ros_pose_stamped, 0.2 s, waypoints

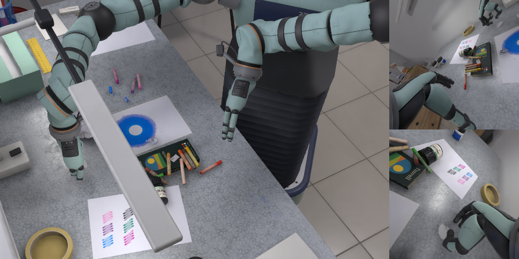R 643 -389 25, -38 -18 -91, 82 38 -42, 9, tips 15 24 90, 14 55 92, 6 37 62. L 458 -74 86, 0 0 -100, -100 0 0, 81, tips 13 10 103, 18 -89 104, 3 -89 105. Camera 1223 18 963, -62 -15 -77, -28 96 4
right_pose: {position: {x: 0.6432, y: -0.3893, z: 0.0253}, orientation: {x: -0.526, y: -0.824, z: 0.180, w: 0.113}}
right_gripper: {position: 0.0095}
right_thumb: {thumb_x: 0.0145, thumb_y: 0.0237, thumb_z: 0.0904}
right_index: {index_x: 0.0144, index_y: 0.0550, index_z: 0.0919}
right_middle: {middle_x: 0.0055, middle_y: 0.0366, middle_z: 0.0623}
left_pose: {position: {x: 0.4580, y: -0.0743, z: 0.0858}, orientation: {x: -0.707, y: 0.707, z: 0.001, w: 0.002}}
left_gripper: {position: 0.0806}
left_thumb: {thumb_x: 0.0127, thumb_y: 0.0103, thumb_z: 0.1033}
left_index: {index_x: 0.0178, index_y: -0.0890, index_z: 0.1043}
left_middle: {middle_x: 0.0034, middle_y: -0.0895, middle_z: 0.1053}

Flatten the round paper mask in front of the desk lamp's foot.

right_pose: {position: {x: 0.6395, y: -0.3913, z: 0.0285}, orientation: {x: -0.533, y: -0.836, z: 0.113, w: 0.074}}
right_gripper: {position: 0.0096}
right_thumb: {thumb_x: 0.0146, thumb_y: 0.0235, thumb_z: 0.0907}
right_index: {index_x: 0.0143, index_y: 0.0548, index_z: 0.0919}
right_middle: {middle_x: 0.0055, middle_y: 0.0366, middle_z: 0.0625}
left_pose: {position: {x: 0.4577, y: -0.0745, z: 0.0858}, orientation: {x: -0.708, y: 0.707, z: 0.001, w: 0.002}}
